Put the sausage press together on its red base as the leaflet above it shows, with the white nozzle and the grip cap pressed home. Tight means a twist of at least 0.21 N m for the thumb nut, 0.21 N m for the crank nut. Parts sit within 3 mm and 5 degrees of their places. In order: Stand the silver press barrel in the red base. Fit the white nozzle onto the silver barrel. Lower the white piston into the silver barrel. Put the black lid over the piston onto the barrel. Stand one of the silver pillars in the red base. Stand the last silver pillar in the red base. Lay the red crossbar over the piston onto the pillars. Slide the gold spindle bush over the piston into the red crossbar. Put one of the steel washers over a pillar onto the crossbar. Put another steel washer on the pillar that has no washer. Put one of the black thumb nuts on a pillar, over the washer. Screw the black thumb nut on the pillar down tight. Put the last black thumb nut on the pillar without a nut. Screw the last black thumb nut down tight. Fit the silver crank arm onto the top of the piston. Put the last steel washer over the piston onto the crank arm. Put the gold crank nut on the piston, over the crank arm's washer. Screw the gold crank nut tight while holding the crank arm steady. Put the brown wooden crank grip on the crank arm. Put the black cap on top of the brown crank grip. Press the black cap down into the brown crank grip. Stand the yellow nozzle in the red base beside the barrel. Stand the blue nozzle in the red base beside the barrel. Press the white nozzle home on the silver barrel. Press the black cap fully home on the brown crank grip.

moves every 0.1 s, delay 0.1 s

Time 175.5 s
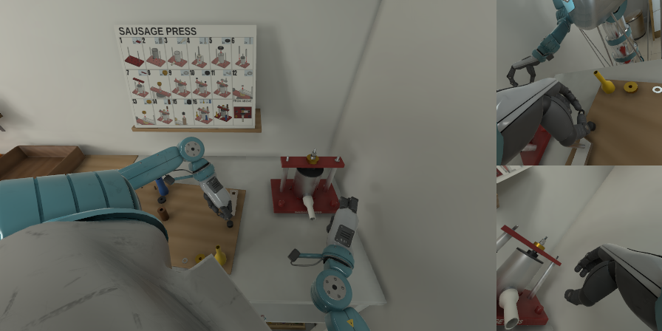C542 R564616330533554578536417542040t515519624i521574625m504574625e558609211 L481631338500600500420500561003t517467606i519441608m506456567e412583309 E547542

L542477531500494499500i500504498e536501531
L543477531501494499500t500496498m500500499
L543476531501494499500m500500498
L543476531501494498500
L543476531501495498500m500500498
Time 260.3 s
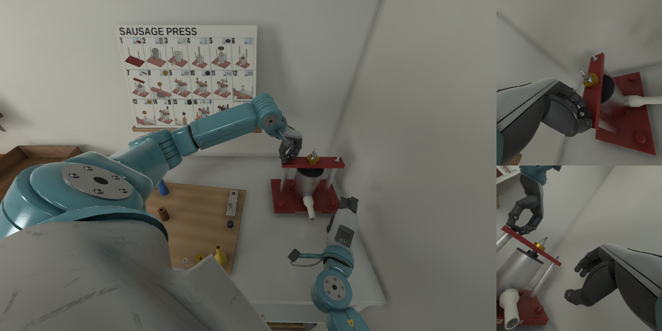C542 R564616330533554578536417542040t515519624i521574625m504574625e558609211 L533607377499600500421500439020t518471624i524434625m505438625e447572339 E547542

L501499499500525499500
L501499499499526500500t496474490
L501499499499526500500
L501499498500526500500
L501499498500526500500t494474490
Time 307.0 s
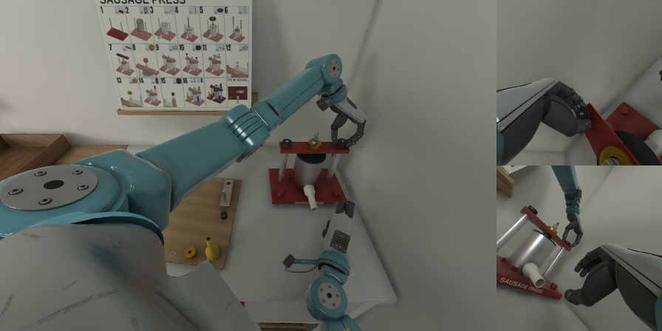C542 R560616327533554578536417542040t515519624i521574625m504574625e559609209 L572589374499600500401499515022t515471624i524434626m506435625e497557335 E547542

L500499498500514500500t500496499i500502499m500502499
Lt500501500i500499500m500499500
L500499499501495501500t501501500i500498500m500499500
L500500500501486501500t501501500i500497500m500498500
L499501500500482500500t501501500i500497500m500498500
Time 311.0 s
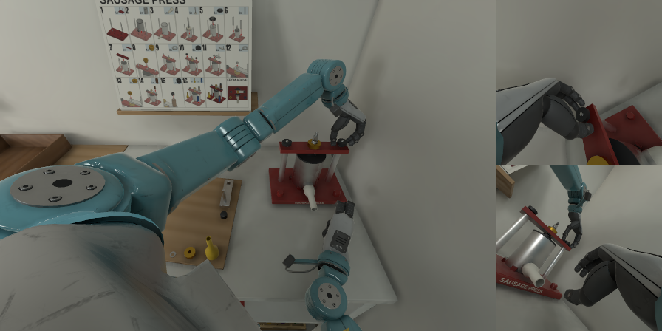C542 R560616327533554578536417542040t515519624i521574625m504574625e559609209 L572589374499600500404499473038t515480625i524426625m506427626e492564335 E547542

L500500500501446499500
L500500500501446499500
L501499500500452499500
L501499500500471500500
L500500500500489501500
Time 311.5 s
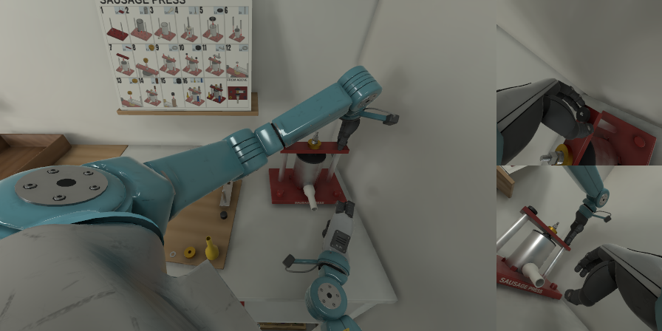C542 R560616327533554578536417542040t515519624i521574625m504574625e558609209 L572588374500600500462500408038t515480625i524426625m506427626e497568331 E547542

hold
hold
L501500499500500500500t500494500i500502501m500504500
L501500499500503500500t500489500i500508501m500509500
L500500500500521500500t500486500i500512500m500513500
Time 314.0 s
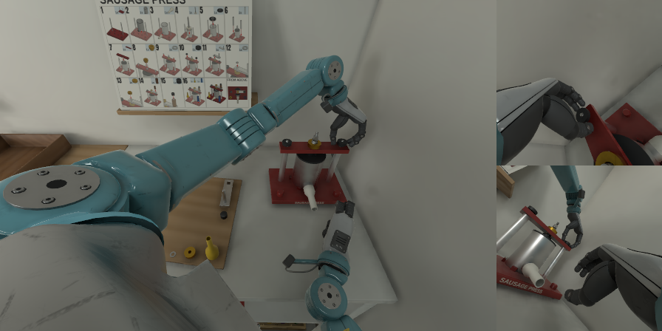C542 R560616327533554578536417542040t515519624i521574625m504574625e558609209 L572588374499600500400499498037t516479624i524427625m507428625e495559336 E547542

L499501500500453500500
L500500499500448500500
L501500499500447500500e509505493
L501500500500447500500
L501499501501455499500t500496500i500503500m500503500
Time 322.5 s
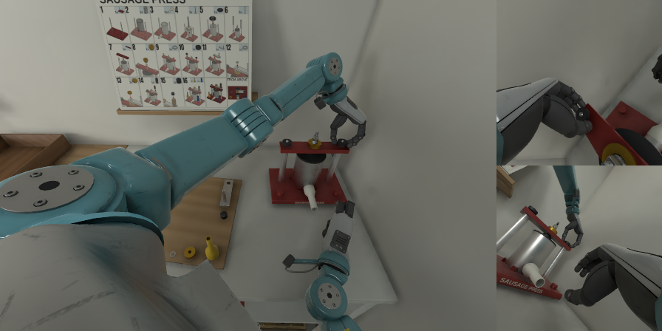C542 R560616326533554578536417542040t515519624i521574625m504574625e559609209 L572588374499600500401499517029t515475624i524430625m506432625e498554335 E547542

L499500500500485500500t500504500
L500500500500482500500
L500501500500469500500
L500501500500455500500
L500500500500449500500
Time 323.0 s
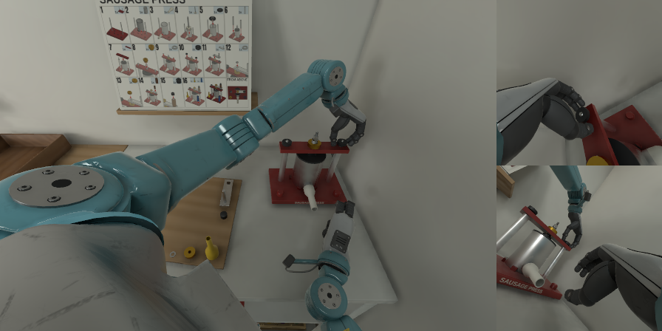C542 R560616327533554578536417542040t515519624i521574625m504574625e558609209 L572589374499600500403499474037t515479624i524427625m506427625e492563336 E547542

L501500499500448499500
L501500499501447499500
L500500500501452500500
L500499501500471500500
L500500501500489500500
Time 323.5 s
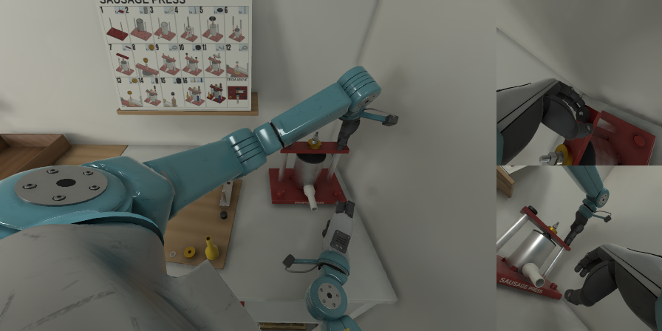C542 R560616327533554578536417542040t515519624i521574625m504574625e558609209 L572589374500600500460500409037t515479624i524427625m506427625e496568332 E547542

hold
L500500500
Lt500496500i500502500m500503500
Lt500490500i500508500m500509500
L500500500500504500500t500487500i500511500m500512500
L500500500500522500500t500489500i500511500m500512500e485500508
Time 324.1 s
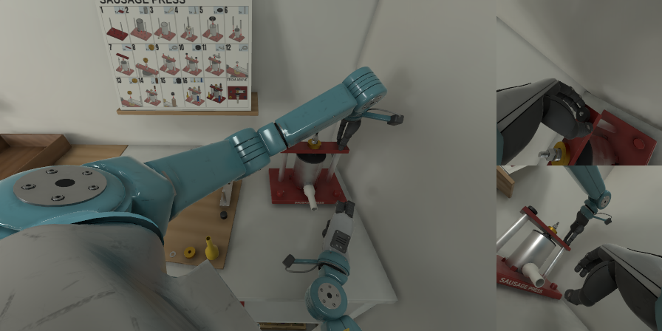C542 R560616327533554578536417542040t515519624i521574625m504574625e558609209 L572589374500600500464500407031t515476624i524429625m506430625e498567331 E547542

L499501500499541500500t500499499i500499500m500500499
L499501499499550500500t500494497i499500499m500500498
L500501499499552500500t501489496i499503498m500503497
L500500500500552500500i499506498m500505498
L500500500500549499500t500489497i499507498m500507498
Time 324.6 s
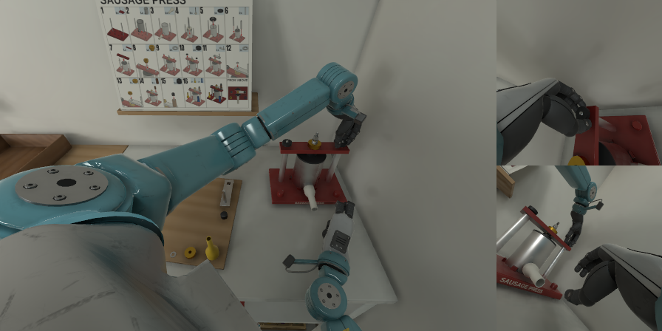C542 R560616327533554578536417542040t515519624i521574625m504574625e559609209 L572589374499600500418499443023t516471624i524432625m506434625e490566335 E547542

L501499499500539499500m500506498
L501499499500529500500
L500499499500523500500
L500499499500522500500
L500499499500518500500t501494498i500503499m500503499
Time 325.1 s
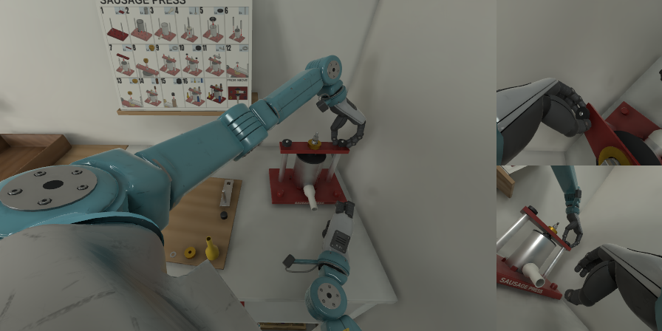C542 R560616327533554578536417542040t515519624i521574625m504574625e558609209 L572589374500600500401500515022t515471624i523433625m506435625e497555335 E547542

L500499499500511500500t500499500i500501500m500501500
L500499499501501501500t500501500i500499500m500499500
L500499499501490501500t500501500i500498500m500498500
L499500500500483501500t501501500i500497500m500497500
L499500500500480500500t501502500i500496500m500497500
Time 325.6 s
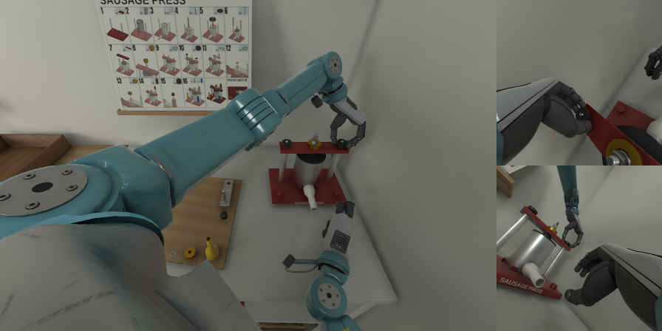C542 R560616327533554578536417542040t515519624i521574625m504574625e558609209 L572589374499600500403499526025t515473624i523432625m506433625e500550334 E547542

L500500500500480500500t501506500i500495500m500495500
L500501500500478500500i500497500
L500501500500467500500t500504500m501496500
L500501500501456500500
L500500499501450500500t500501500
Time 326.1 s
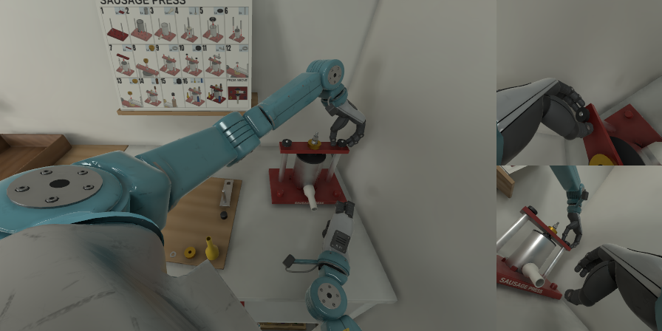C542 R560616327533554578536417542040t515519624i521574625m504574625e559609209 L572589374499600500402499482036t515479624i523427625m506428625e491563336 E547542

L500500499500449500500
L501500500500449499500
L501500500500453499500t500497500i500502500m500503500
L501499500500470500500t500491500i500507500m500509500
L500500500500493500500t500489500i500510500m500512500
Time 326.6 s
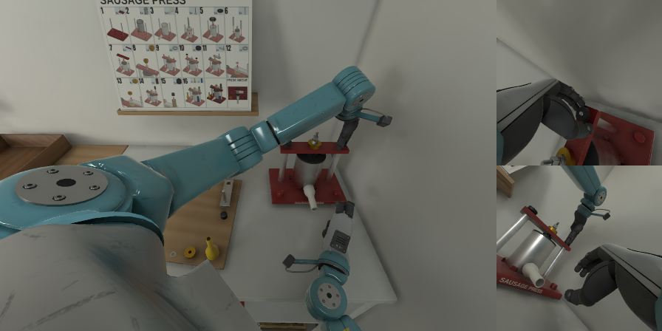C542 R560616327533554578536417542040t515519624i521574625m504574625e559609209 L572589374500600500446500416037t515479624i523427625m507427625e495567332 E547542

L500500501500521500500t500489500i500510500m500512500
L499501500500542500500t500501500i500501500m500501499e477500514
L499501499500551500500t500496498m500501498
L499501499499552500500t499491497i499501499m499503497
L500500500499552500500t500489497i499504499m499505498
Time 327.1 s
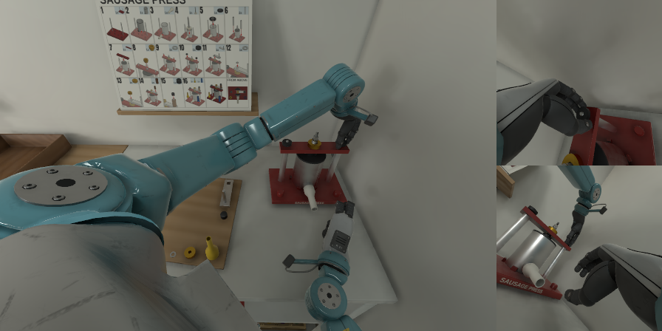C542 R560616327533554578536417542040t515519624i521574625m504574625e559609209 L572589374499600500423499437024t516472624i524433626m507433626e490566335 E547542

L500500500500549499500t499489497i499506498m500507498
L501499500500537499500
L501499500500525500500m500507498
L500499500500519500500i500505499
L500499500500517500500t499493499i500503500m500504499
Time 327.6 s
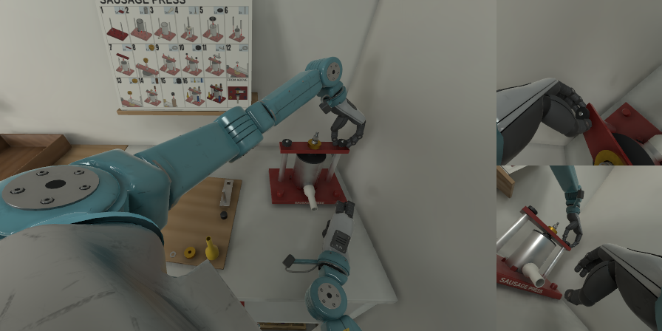C542 R560616327533554578536417542040t515519624i521574625m504574625e559609209 L572589374499600500400499506022t516471624i523434625m506434625e494557336 E547542

L500499500500517500500
L500499499500516500500t499495499i500502500m500503499
L500500499501510500500t500498499i500501499m500501499
L500500500501502500500t500500499i500499500m500499500
L500500501500494501500t500501500i500498500m500498500
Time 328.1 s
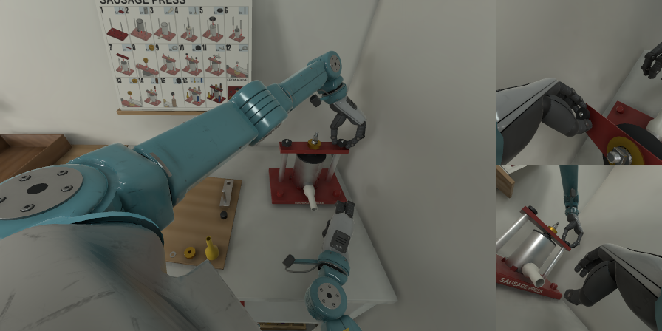C542 R560616327533554578536417542040t515519624i521574625m504574625e558609209 L572589374500600500406500533023t516472624i524435625m506434625e504544333 E547542

L500500500500488501500t500501500i500497500m500498500
L500500500500486500500t500502500i500497500m500497500
L499501500500486500500t500505500i500495500m500495500e485526503
L499501500500486500500t500505500m500495500
L500501500500485500500i500497500
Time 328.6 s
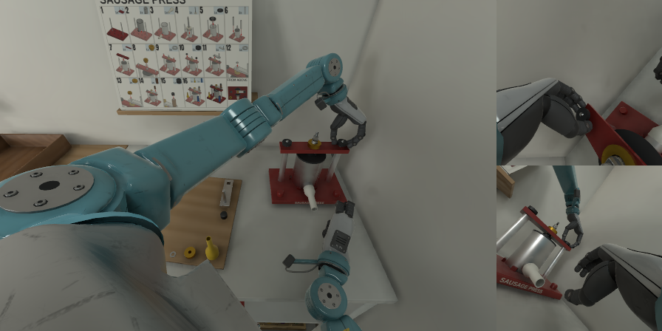C542 R560616327533554578536417542040t515519624i521574625m504574625e559609209 L572589374499600500401499515030t516475624i524430625m506430625e497555335 E547542

L500500500500483500500i500498500
L499500500500471500500
L500501500500457500500
L500501499500450500500
L501500499500448500500
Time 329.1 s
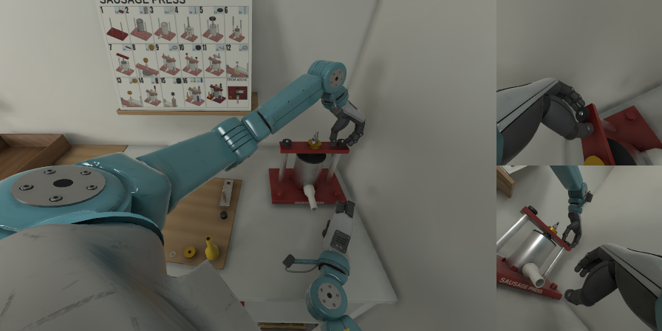C542 R560616327533554578536417542040t515519624i521574625m504574625e559609209 L572589374499600500405499468037t516479624i524427625m506427625e491565336 E547542

L501500500500448500500
L501500501501451500500
L500499500501469500500
L500499500501488500500
L499500500500498500500
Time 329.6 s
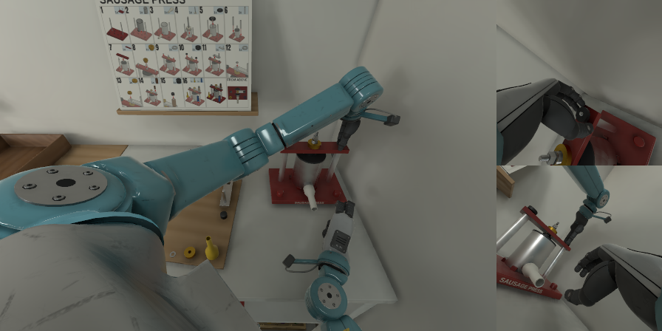C542 R560616327533554578536417542040t515519624i521574625m504574625e558609209 L572589374499600500460500408037t516479624i524427625m506427625e497567331 E547542

hold
L500501500t500497500i500502500m500503500
L500501500500500500500t500492500i500508500m500508500
L500501500500502500500t500488500i500511500m500512500
L500500501500520500500t499489500i500511500m500512500
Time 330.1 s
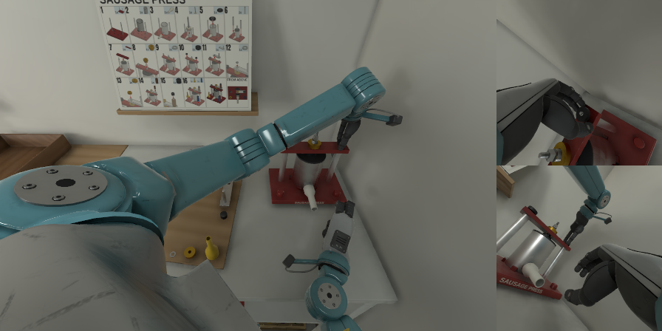C542 R560616327533554578536417542040t515519624i521574625m504574625e558609209 L572589374499600500462500408032t516476624i524429625m506430625e498567331 E547542

L500500500499539500500t500500499i500499500m500500499
L500501500499549500500t500494498i499500499m500500498
L500501499499551500500t500489496i499503498m500502497
L500500499500551500500m500504498
L501500499500549499500t500491498i500506499m500505499
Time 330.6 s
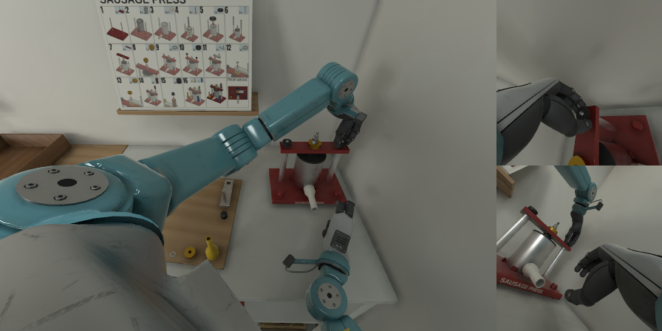C542 R560616326533554578536417542040t515519624i521574625m504574625e559609209 L572589374499600500413499450023t516471624i523433625m506434625e491567335 E547542

L501500499499540499500t501491498i499507499m500506499
L501500499500530500500t501490498
L500500499500525500500t501489497i499507498m500506498
L500500499500524500500t501490497i500506498m500504498
L500500498500517501500t500496499i500502499m500502499
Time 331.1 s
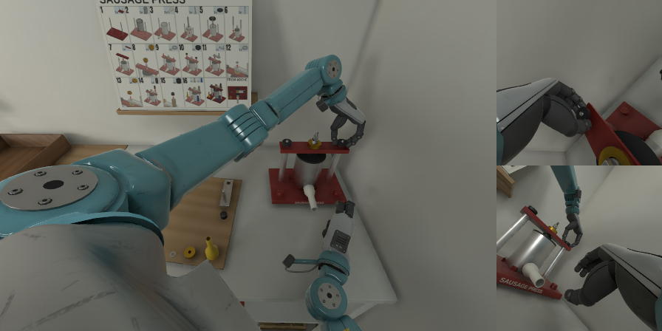C542 R560616326533554578536417542040t515519624i521574625m504574625e558609209 L572589374500600500401500515022t515471624i523434625m506436625e497555335 E547542

Lt500501500i500499500m500499500
L500499499501495501500t500501500i500498500m500499500
L500500499500485500500t501501500i500498500m500498500
L499500499500480500500t501501500i500497500m500497500
L499500499500478500500t501504500i500495500m500495500
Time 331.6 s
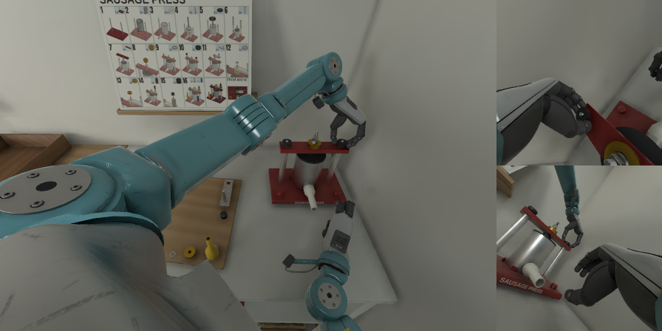C542 R560616327533554578536417542040t515519624i521574625m504574625e559609209 L572589374500600500402500520026t515474624i524432625m506434625e499553335 E547542

L500500500500474500500t500506500i500495500m500493500
L500501501500463500500t500505500m500495500
L500501500500455501500
L500500499500451500500
L501500499500450500500
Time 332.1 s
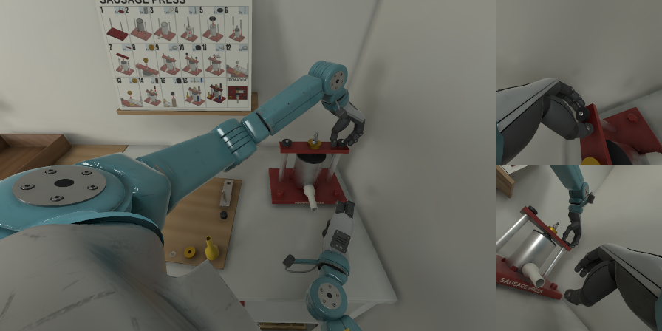C542 R560616327533554578536417542040t515519624i521574625m504574625e559609209 L572589374499600500407499462037t515479624i524427625m506427625e490566336 E547542

L501500500500450500500
L500500501501458500500t500495500i500503500m500504500
L500500501501476500500t500490500i500499500m500509500
L500500500500499500500t500488500m500511500e498498501
L500500500500525500500t500489500m500511500e484499509
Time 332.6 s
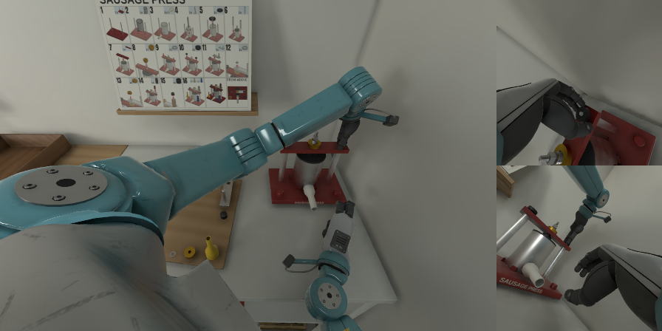C542 R560616327533554578536417542040t515519624i521574625m504574625e558609209 L572589374499600500458500409032t515476624i524428625m506430625e497567331 E547542

L500500500500543500500t500500499i500503500m500499499
L500501500499550500500t500495498i500506500m500501498
L500501500499551500500t500491496i499508499m500503497
L500500500499551499500
L501499500500546499500t499490497i499506499m500506498
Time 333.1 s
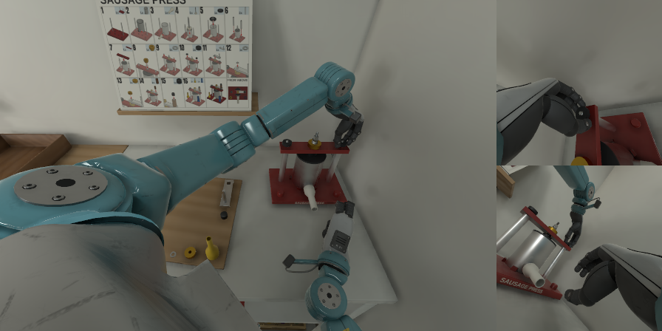C542 R560616327533554578536417542040t515519624i521574625m504574625e559609209 L572589374498600500409498458023t516470624i524431625m506433625e490565336 E547542

L501499499500534499500i500505499
L501499498500523499500
L501499499500518500500
L500500499500518501500
L501499499500518501500
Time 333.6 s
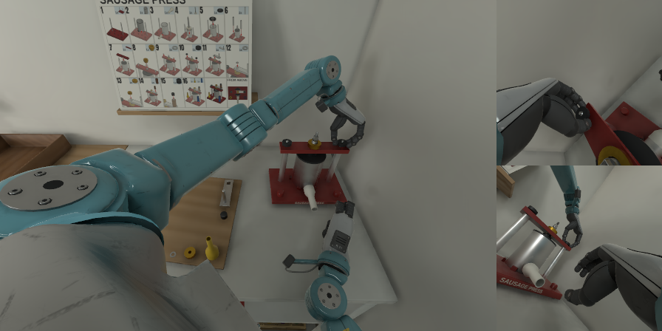C542 R560616327533554578536417542040t515519624i521574625m504574625e559609209 L572589374500600500401500514022t516470624i524432625m506434624e497555335 E547542

L500499499501514500500t499495499i500502500m500503500
L500499498501508500500t500499500i500499500m500499500
L500499499500500500500t500501500
L500500499500492501500t500501500i500498500m500498500
L500500500501487501500t501501500i500497500m500498500
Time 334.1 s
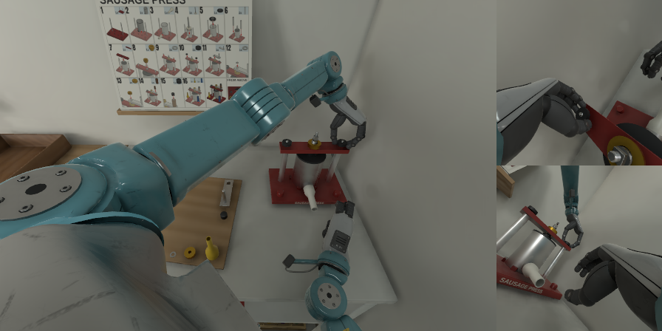C542 R560616327533554578536417542040t515519624i521574625m504574625e558609209 L572589374500600500405500533025t516473624i524432625m505433625e504544332 E547542

L500500500501486500500t501502500i500496500m500497500
L500500500500486500500t501503500m500497500
L499501500500486500500t501503499i500499500
L500501500500486500500t500503500m500498500
L500501500500479500500t499503500i500499500m501498500
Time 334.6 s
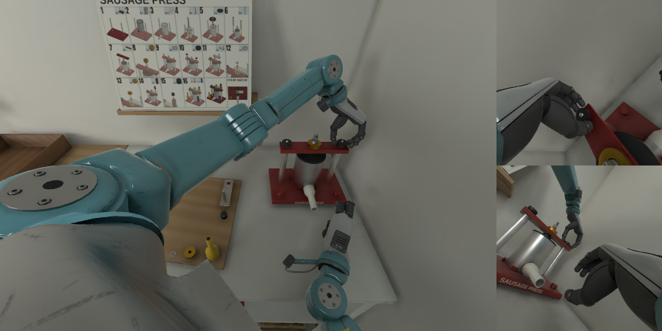C542 R560616327533554578536417542040t515519624i521574625m504574625e558609209 L572589374499600500400499508032t516476624i524428625m506429625e495557336 E547542

L500500500500465500500
L499500500500454500500t499502500
L499500500500450500500
L500500500500449500500
L501500500500449499500
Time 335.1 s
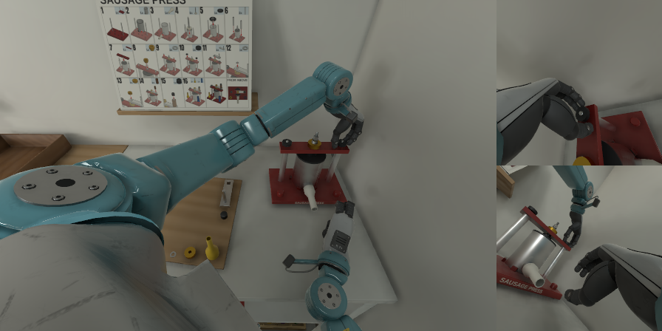C542 R560616327533554578536417542040t515519624i521574625m504574625e559609209 L572589374499600500416499446037t515479624i524427625m507427625e490566336 E547542

L501500500501459499500m500499500
L501500500501478500500
hold
hold
L500500500500500500500t500499500i500501500m500502500
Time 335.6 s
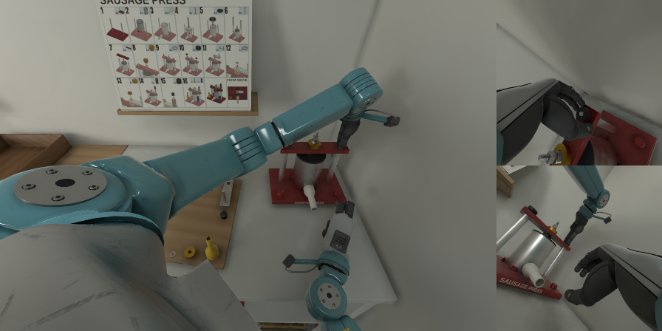C542 R560616327533554578536417542040t515519624i521574625m504574625e558609209 L572589374499600500459500409037t515479624i524427625m507426625e496567332 E547542

L500500500500502500500t500493500i500506500m500507500
L500500500499520500500t500489500i500511500m500511500
L500500500499539500500m500511500e479499512
L499500500499548500500t500491500i500510500m500507500
L499501500499550500500t499498499i499499500m500500499
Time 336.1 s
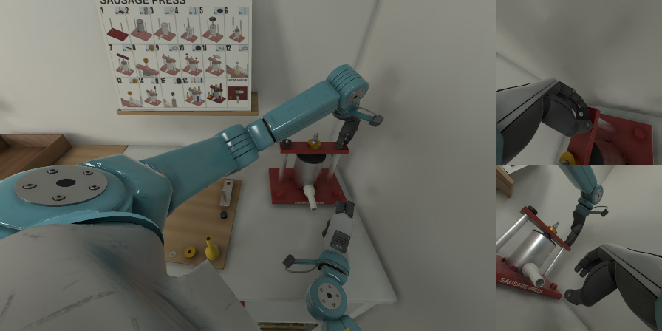C542 R560616327533554578536417542040t515519624i521574625m504574625e559609209 L572589374499600500429499430023t517473625i524435625m507435626e492567334 E547542

L500501499500551500500t498493498i499501499m500502498
L500501499500549499500t498489496i498503498m500504497
L500501499499539499500t499490497i499505498
L501500498499527499500t499489497i499509498m500506498
L501500498500522500500i499511498m500506499
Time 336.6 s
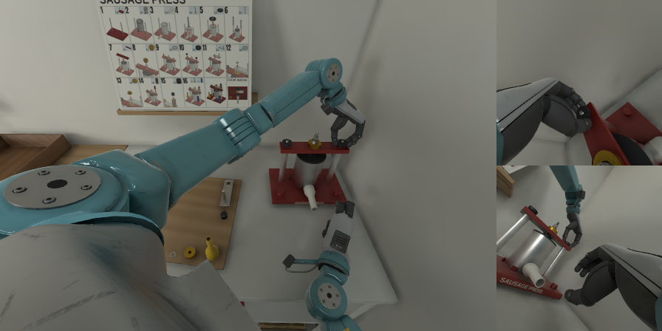C542 R560616326533554578536417542040t515519624i521574625m504574625e558609209 L572589374500600500400500502022t517470624i523431626m506435624e493559336 E547542

L500500498500520501500m500505499
L500500498499520501500t497491498i500510498m500503500
L500500497499515500500t498496499i500505499m500501499
L499500496t498500500i500500499m500499500
L499500497500497501500t498500500m500497500
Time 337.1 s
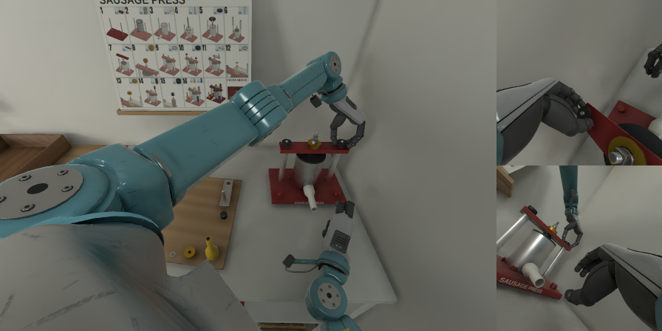C542 R560616327533554578536417542040t515519624i521574625m504574625e558609209 L572589375500600500405500531023t519472624i523430626m506438625e503545333 E547542

L499500497500489501500t498501500i500499500m501497500
L499500498500485501500t499502500i500498500m501496500
L499500498500483500500t499504500i500496500m501494500
L500500498500482500500t499506500i501497500m500492500
L500501499500475500500t498505500i501499499m500493500
